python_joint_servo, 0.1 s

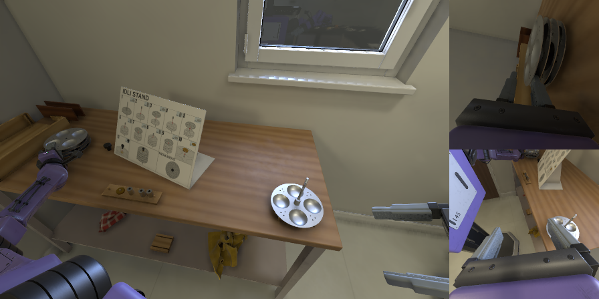R joints 139 81 58 128 129 74 -84, 364 -140 1091, -5 83 -56, 98 14 12, 94. L joints 143 114 32 58 -54 24 32, 337 941 889, 48 87 -7, -3 -6 -100, 32. Torso joints 688. Base. Head 27 41. Camera 125 38 1412, 67 34 -66, 45 -89 0
right.servo_j([2.434, 1.422, 1.019, 2.236, 2.249, 1.289, -1.463])
right.gripper.move(0.094)
left.servo_j([2.496, 1.994, 0.555, 1.011, -0.939, 0.418, 0.560])
left.gripper.move(0.032)
torso.move(0.688)
base.move(0.000, 0.000, 0.000)
head.move(0.469, 0.722)

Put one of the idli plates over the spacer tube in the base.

right.servo_j([2.435, 1.424, 1.019, 2.237, 2.249, 1.290, -1.463])
left.servo_j([2.548, 1.980, 0.515, 0.966, -0.963, 0.398, 0.595])
left.gripper.move(0.000)
